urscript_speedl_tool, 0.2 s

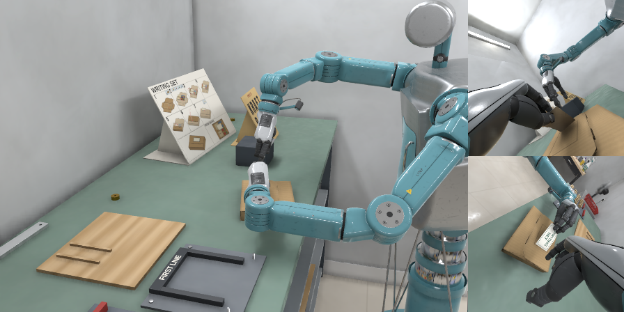R 87 487 1293, -7 97 24, -32 20 -92, 49, tips 15 3 124, 15 91 126, 6 44 74. L 69 502 1146, 4 55 84, 8 83 -55, 0, tips 15 -42 124, 21 -54 125, 4 -54 125. Base. Camera 583, 0 35 94, 100 1 0

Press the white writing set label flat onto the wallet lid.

speedl(in_tool([0.015, 0.044, 0.025, 0.00, 0.00, 0.00]), a=5) # right
rq_move(125) # right
set_thumb([0.000, 0.000, 0.000]) # right
set_index([0.000, 0.000, 0.000]) # right
set_middle([0.000, 0.000, 0.000]) # right
speedl(in_tool([-0.003, 0.060, 0.011, -0.01, -0.03, 0.05]), a=5) # left
rq_move(255) # left
set_thumb([0.000, 0.000, 0.000]) # left
set_index([0.000, 0.000, 0.000]) # left
set_middle([0.000, 0.000, 0.000]) # left
set_base([0.000, 0.000, 0.00])
